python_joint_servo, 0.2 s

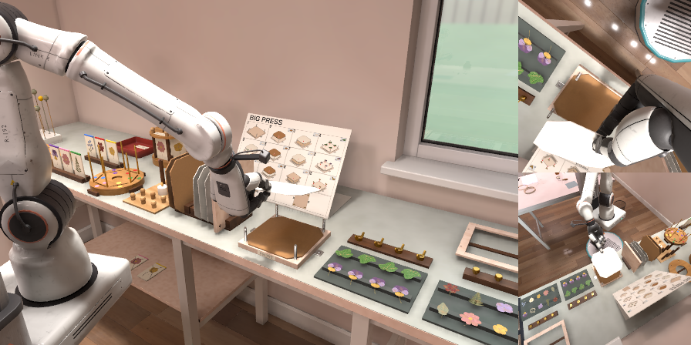R joints 68 -6 132 33 49 87, 385 -400 202, 91 -27 -31, -27 16 -95, 0, tips 21 56 177, 24 73 178, 9 64 89, -14 60 80, -31 59 73. Torso joints 477. Base. Camera -538 -651 664, 88 25 -39, 27 -96 -2
arm.servo_j([1.185, -0.101, 2.301, 0.567, 0.854, 1.523])
arm.gripper.move(0.000)
arm.move_thumb(0.021, 0.056, 0.177)
arm.move_index(0.024, 0.073, 0.178)
arm.move_middle(0.009, 0.064, 0.089)
arm.move_ring(-0.014, 0.060, 0.080)
arm.move_little(-0.031, 0.059, 0.073)
torso.move(0.477)
base.move(0.000, 0.000, 0.000)

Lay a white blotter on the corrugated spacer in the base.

arm.servo_j([1.210, -0.011, 2.393, 0.838, 0.737, 1.343])
arm.gripper.move(0.001)
arm.move_thumb(0.023, 0.070, 0.172)
arm.move_index(0.025, 0.061, 0.174)
arm.move_ring(-0.014, 0.060, 0.079)
arm.move_little(-0.030, 0.059, 0.073)
